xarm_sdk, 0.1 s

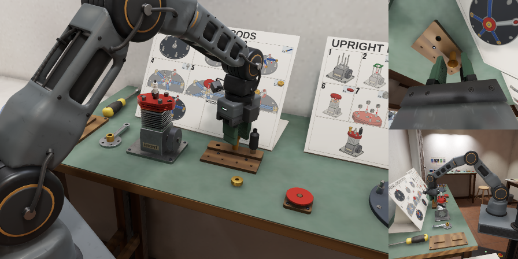R 577 46 54, 1 0 -100, 100 1 1, 33. Base. Camera -5 -469 488, 57 66 -48, 76 -65 2
arm.set_servo_cartesian([577.2, 45.6, 54.4, 179.7, 0.1, 90.3])
arm.set_gripper_position(294)
base.move(0.0, 0.0, 0.0)

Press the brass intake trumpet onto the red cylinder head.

arm.set_servo_cartesian([577.3, 45.4, 52.2, 179.7, 0.1, 90.2])
arm.set_gripper_position(0)
